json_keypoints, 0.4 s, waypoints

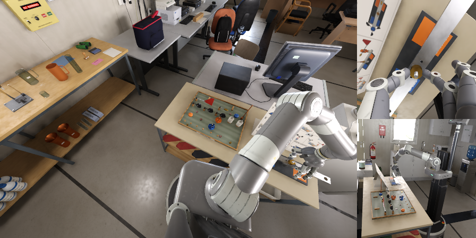R 380 -518 100, 1 0 -100, -97 -22 -1, 29, tips 0 -28 176, 30 95 176, 0 24 178, -30 95 176. Base. Camera 7 174 924, 52 14 -85, 25 -97 0
{"arm": {"points": [379.3, -518.3, 220.3, 403.9, -512.3, 100.5, 356.2, -523.2, 100.1], "thumb": [0.0, -28.1, 175.6], "index": [30.3, 94.5, 175.8], "middle": [0.0, 24.2, 178.3], "ring": [-30.3, 94.8, 176.5]}, "base": [0.0, 0.0, 0.000]}

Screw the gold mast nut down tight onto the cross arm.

{"arm": {"points": [379.5, -516.8, 220.3, 393.8, -526.7, 100.3, 366.2, -506.3, 100.3], "thumb": [0.0, -19.5, 173.1], "index": [30.3, 94.6, 175.7], "middle": [0.0, 10.8, 173.1], "ring": [-30.3, 94.4, 176.6]}}
